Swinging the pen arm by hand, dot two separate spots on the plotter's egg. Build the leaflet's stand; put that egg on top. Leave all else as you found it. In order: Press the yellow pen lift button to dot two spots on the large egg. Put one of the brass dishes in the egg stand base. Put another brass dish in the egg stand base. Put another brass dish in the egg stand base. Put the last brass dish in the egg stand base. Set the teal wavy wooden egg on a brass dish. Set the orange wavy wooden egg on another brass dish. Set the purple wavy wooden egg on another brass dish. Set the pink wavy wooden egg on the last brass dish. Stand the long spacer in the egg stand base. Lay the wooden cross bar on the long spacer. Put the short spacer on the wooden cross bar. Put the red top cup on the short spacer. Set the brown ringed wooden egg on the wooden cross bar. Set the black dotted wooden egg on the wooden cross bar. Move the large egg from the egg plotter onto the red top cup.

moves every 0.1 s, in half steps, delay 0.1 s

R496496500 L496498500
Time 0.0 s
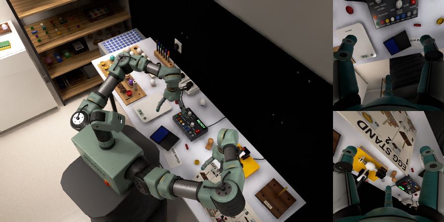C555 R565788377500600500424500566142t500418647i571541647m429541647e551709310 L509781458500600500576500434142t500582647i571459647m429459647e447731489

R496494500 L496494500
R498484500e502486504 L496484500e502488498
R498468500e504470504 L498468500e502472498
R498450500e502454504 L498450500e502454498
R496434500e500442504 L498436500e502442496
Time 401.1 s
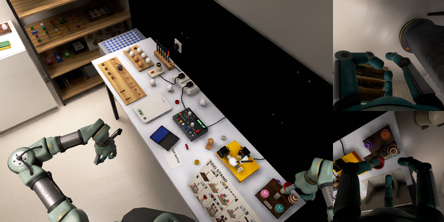C555 R645783343500600500466500406049t500467646i528517646m472517646e636722272 L435773377500600500598500482010t500500647i516490609m484490608e373716343

R348482564500500500500
R341492565e480482588
R341500565
R350508560
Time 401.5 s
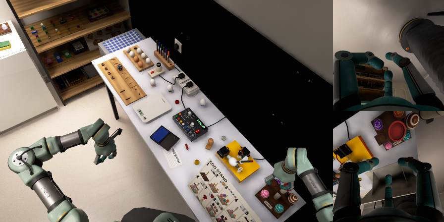C555 R623781353500600500466500406049t500467646i528517646m472517646e634719281 L435773378500600500598500482010t500500647i516490609m484490608e373716343

R363518554
R386524544
R412526534
R442518522
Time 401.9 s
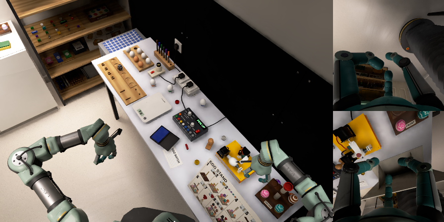C555 R602784361501600500466500406049t500467646i528517646m472517646e630718295 L435773378500600500598500482010t500500647i516490609m484490608e373715343

R467510511
hold
hold
hold
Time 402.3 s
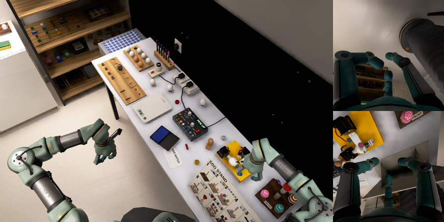C555 R597786364500600500466500406049t500467646i528517646m472517646e628719300 L435773377500600500598500482010t500500647i516490609m484490608e373715343

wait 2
B502502500
B505505500
B509509500
B513512500
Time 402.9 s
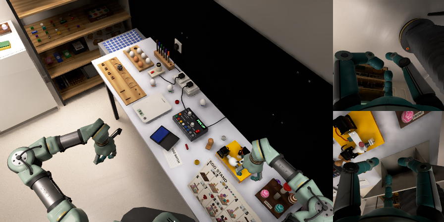C555 R596786364500600500466500406049t500467646i528517646m472517646e627720301 L434773378500600500598500482010t500500647i516490609m483490608e372715344

B517516500
B521520500
B525523500
B528526500
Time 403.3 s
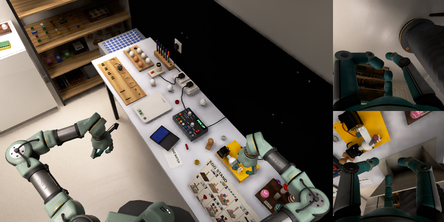C555 R591786372500600500466500406049t500467646i528517646m472517646e622720309 L429773386500600500598500482010t500500647i516490609m484490608e367716352

B531529500
B534532500
B538535500
B541538500
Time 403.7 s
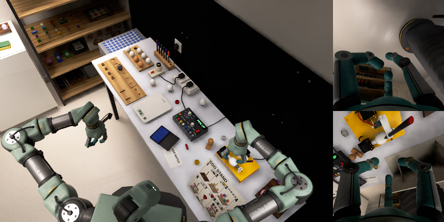C555 R582786387500600500466500406049t500467646i528517646m472517646e613720324 L420773401500600500598500482010t500500647i516490609m483490608e358715367

B543541500
B545543500
B548545501
B550547501
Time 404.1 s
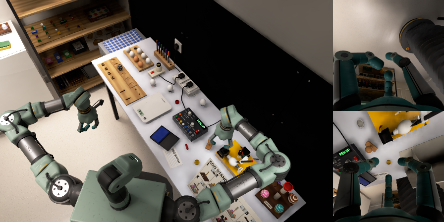C555 R568786408500600500466500406049t500467646i528517646m472517646e599720344 L406773421500600500598500482010t500500647i516490609m484490608e344715387

B551549500
B553550500
B554551500
B555552500
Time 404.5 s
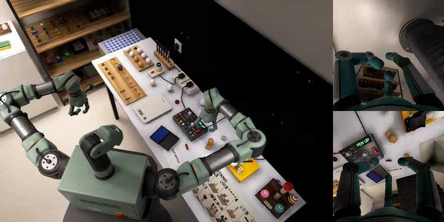C555 R552786432500600500466500406049t500467646i528517646m472517646e583720369 L390773446500600500598500482010t500500647i516490609m484490608e328715412

B556552500
B557553500
B557553500
B556553500
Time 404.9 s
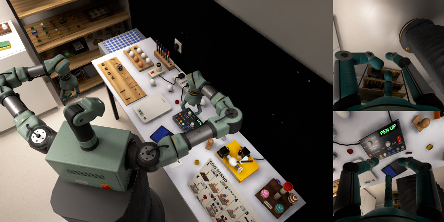C555 R534786459500600500466500406049t500467646i528517646m472517646e565720396 L372773473500600500598500482010t500500647i516490609m484490608e310715438

B556553501
B555552500
B554551500
B553550500
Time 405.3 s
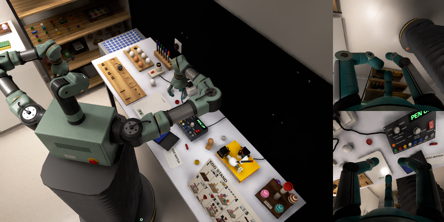C555 R516786486500600500466500406049t500467646i528517646m472517646e548720423 L354773500500600500598500482010t500500647i516490609m484490608e292715465

B552549501
B550547500
B548545500
B546543500
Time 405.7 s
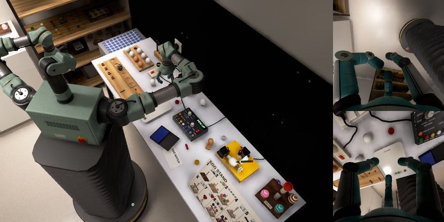C555 R500786512500600500466500406049t500467646i528517646m472517646e531720448 L338773525500600500598500482010t500500647i516490609m484490608e276715490

B543541500
B541538500
B538535500
B535532500
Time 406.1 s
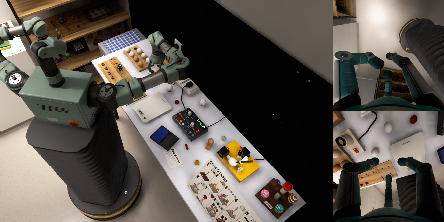C555 R486786533500600500466500406049t500467646i528517646m472517646e517720469 L324773546500600500598500482010t500500647i516490609m484490608e262715511

B531530500
B528527500
B525523500
B521520500
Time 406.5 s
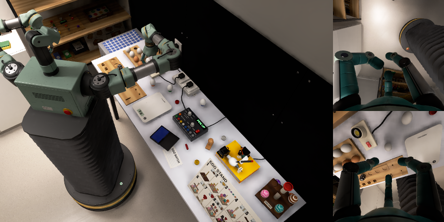C555 R476786548500600500466500406049t500467646i528517646m472517646e507720485 L314773562500600500598500482010t500500647i516490609m484490608e252715527

B517516500
B513513500
B510509500
B506505500
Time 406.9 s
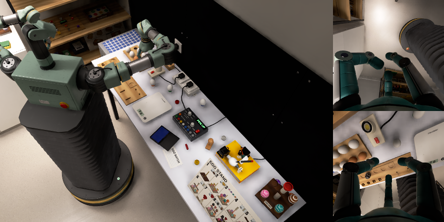C555 R470786557500600500466500406049t500467646i528517646m472517646e501720494 L308773571501600500598499482010t500500647i516490609m484490608e246715536

hold
hold
hold
hold
